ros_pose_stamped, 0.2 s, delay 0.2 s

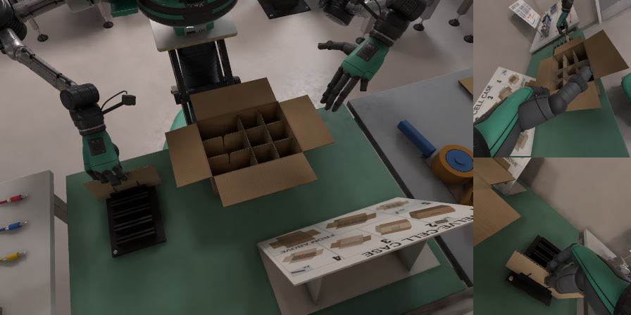R 507 -319 97, 5 0 -100, 100 2 5, 0, tips 15 39 125, 24 54 126, 6 54 126, -10 40 66, -22 39 59. L 501 293 219, -1 -1 -100, -43 90 0, 66, tips 115 -41 51, 23 -120 117, 4 -123 122, -14 -121 116, -17 -40 55. Base. Camera 965 -134 812, -50 15 -85, 30 95 -1
right_pose: {position: {x: 0.5066, y: -0.3193, z: 0.0973}, orientation: {x: 0.701, y: 0.712, z: 0.018, w: 0.020}}
right_gripper: {position: 0.0001}
right_thumb: {thumb_x: 0.0152, thumb_y: 0.0385, thumb_z: 0.1254}
right_index: {index_x: 0.0243, index_y: 0.0536, index_z: 0.1259}
right_middle: {middle_x: 0.0061, middle_y: 0.0537, middle_z: 0.1264}
right_ring: {ring_x: -0.0099, ring_y: 0.0398, ring_z: 0.0657}
right_little: {little_x: -0.0216, little_y: 0.0392, little_z: 0.0593}
left_pose: {position: {x: 0.5008, y: 0.2925, z: 0.2185}, orientation: {x: 0.218, y: -0.976, z: 0.001, w: 0.006}}
left_gripper: {position: 0.0658}
left_thumb: {thumb_x: 0.1153, thumb_y: -0.0410, thumb_z: 0.0505}
left_index: {index_x: 0.0227, index_y: -0.1202, index_z: 0.1174}
left_middle: {middle_x: 0.0041, middle_y: -0.1233, middle_z: 0.1221}
left_ring: {ring_x: -0.0138, ring_y: -0.1207, ring_z: 0.1163}
left_little: {little_x: -0.0169, little_y: -0.0396, little_z: 0.0547}
base: {forward: 0.0000, left: 0.0000, turn_left: 0.000}

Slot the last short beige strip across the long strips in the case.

right_pose: {position: {x: 0.5068, y: -0.3194, z: 0.1064}, orientation: {x: 0.701, y: 0.712, z: 0.018, w: 0.020}}
right_gripper: {position: 0.0000}
right_thumb: {thumb_x: 0.0162, thumb_y: 0.0531, thumb_z: 0.1201}
right_index: {index_x: 0.0225, index_y: 0.0489, index_z: 0.1235}
right_middle: {middle_x: 0.0059, middle_y: 0.0472, middle_z: 0.1226}
right_ring: {ring_x: -0.0099, ring_y: 0.0401, ring_z: 0.0619}
right_little: {little_x: -0.0205, little_y: 0.0402, little_z: 0.0560}
left_pose: {position: {x: 0.5009, y: 0.2925, z: 0.2185}, orientation: {x: 0.218, y: -0.976, z: 0.001, w: 0.006}}
left_thumb: {thumb_x: 0.1154, thumb_y: -0.0409, thumb_z: 0.0505}
left_index: {index_x: 0.0224, index_y: -0.1204, index_z: 0.1172}
left_middle: {middle_x: 0.0042, middle_y: -0.1235, middle_z: 0.1221}
left_ring: {ring_x: -0.0139, ring_y: -0.1207, ring_z: 0.1163}
left_little: {little_x: -0.0168, little_y: -0.0393, little_z: 0.0550}
base: {forward: 0.0000, left: 0.0001, turn_left: 0.000}
